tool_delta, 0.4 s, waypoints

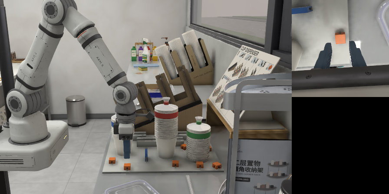R -73 500 1066, 0 100 0, 0 0 -100, 33. Camera 573, 0 26 96, 100 1 0

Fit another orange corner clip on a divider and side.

R500500543500500500500
